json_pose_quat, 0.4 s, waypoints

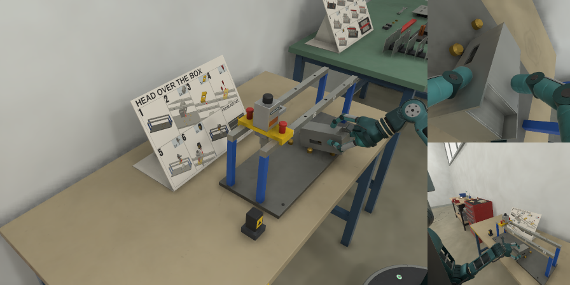R 118 -484 104, 1 -87 -49, -84 -28 47, 52, tips 0 -39 154, 20 12 153, -35 20 156. Base. Camera 1034 97 807, -47 -65 -59, -81 59 0
{"arm": {"position": [0.118, -0.484, 0.104], "rotation": [0.440, 0.760, -0.409, 0.247], "gripper": 0.052, "thumb": [0.000, -0.039, 0.154], "index": [0.020, 0.012, 0.153], "middle": [-0.035, 0.020, 0.156]}, "base": [0.000, 0.000, 0.000]}

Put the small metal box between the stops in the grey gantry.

{"arm": {"position": [0.121, -0.497, 0.101], "rotation": [0.455, 0.752, -0.403, 0.255], "gripper": 0.038, "thumb": [0.000, -0.024, 0.150], "index": [0.020, 0.011, 0.153], "middle": [-0.014, 0.010, 0.150]}, "base": [0.000, 0.000, -0.001]}
